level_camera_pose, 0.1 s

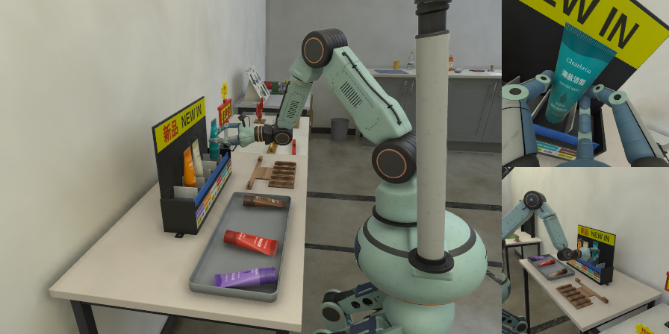R -132 374 1184, -98 10 15, 16 5 99, 32, tips 0 -58 147, 7 3 146, -6 2 146. Base. Camera 567, 0 39 92, 100 1 0
R467593546402510515516505599032t500500500i500500500m500500500 B500500500

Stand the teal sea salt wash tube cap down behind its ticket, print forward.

R466594546402510515516505599017t500507500i495495497m505495496
